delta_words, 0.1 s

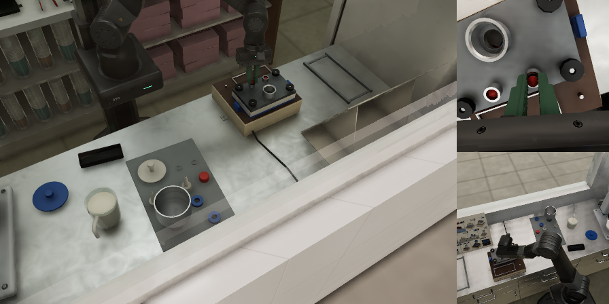R 115 956 1045, 3 99 -12, -97 0 -26, 12. Base. Camera 1099, 3 80 60, 100 -3 0

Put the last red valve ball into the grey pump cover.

R left 1 up 1 tipaway 0 open 16 B500500500
